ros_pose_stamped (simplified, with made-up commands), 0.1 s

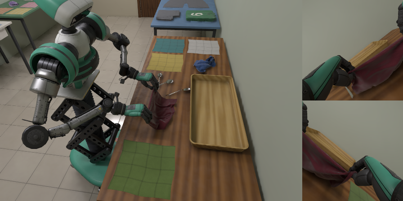R 429 -170 902, 54 8 -84, 83 12 55, 0, tips 15 55 118, 24 53 125, 4 55 124, -12 49 122, -27 51 109. L 429 69 903, 54 -8 -84, -83 12 -55, 0, tips 14 -50 120, 23 -57 126, 4 -56 126, -12 -48 121, -28 -50 109. Base. Camera 588 -898 1680, -14 74 -66, 99 16 -3
right_pose: {position: {x: 0.4293, y: -0.1702, z: 0.9023}, orientation: {x: 0.628, y: 0.724, z: 0.217, w: 0.186}}
right_gripper: {position: 0.0000}
right_thumb: {thumb_x: 0.0147, thumb_y: 0.0553, thumb_z: 0.1183}
right_index: {index_x: 0.0245, index_y: 0.0531, index_z: 0.1252}
right_middle: {middle_x: 0.0044, middle_y: 0.0548, middle_z: 0.1245}
right_ring: {ring_x: -0.0123, ring_y: 0.0493, ring_z: 0.1218}
right_little: {little_x: -0.0273, little_y: 0.0511, little_z: 0.1090}
left_pose: {position: {x: 0.4292, y: 0.0693, z: 0.9034}, orientation: {x: -0.627, y: 0.724, z: -0.217, w: 0.187}}
left_gripper: {position: 0.0000}
left_thumb: {thumb_x: 0.0145, thumb_y: -0.0498, thumb_z: 0.1203}
left_index: {index_x: 0.0226, index_y: -0.0567, index_z: 0.1264}
left_middle: {middle_x: 0.0036, middle_y: -0.0560, middle_z: 0.1261}
left_ring: {ring_x: -0.0123, ring_y: -0.0482, ring_z: 0.1214}
left_little: {little_x: -0.0280, little_y: -0.0498, little_z: 0.1094}
base: {forward: 0.0000, left: 0.0000, turn_left: 0.000}

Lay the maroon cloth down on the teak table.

right_pose: {position: {x: 0.4071, y: -0.1701, z: 0.8871}, orientation: {x: 0.630, y: 0.726, z: 0.208, w: 0.179}}
right_thumb: {thumb_x: 0.0197, thumb_y: 0.0750, thumb_z: 0.1058}
right_index: {index_x: 0.0190, index_y: 0.0340, index_z: 0.1159}
right_middle: {middle_x: 0.0050, middle_y: 0.0454, middle_z: 0.1198}
right_ring: {ring_x: -0.0123, ring_y: 0.0501, ring_z: 0.1218}
right_little: {little_x: -0.0273, little_y: 0.0510, little_z: 0.1090}
left_pose: {position: {x: 0.4075, y: 0.0695, z: 0.8872}, orientation: {x: -0.630, y: 0.727, z: -0.205, w: 0.178}}
left_thumb: {thumb_x: 0.0194, thumb_y: -0.0741, thumb_z: 0.1052}
left_index: {index_x: 0.0195, index_y: -0.0326, index_z: 0.1150}
left_middle: {middle_x: 0.0047, middle_y: -0.0436, middle_z: 0.1197}
left_ring: {ring_x: -0.0123, ring_y: -0.0481, ring_z: 0.1214}
left_little: {little_x: -0.0279, little_y: -0.0497, little_z: 0.1094}
base: {forward: 0.0001, left: -0.0001, turn_left: 0.000}
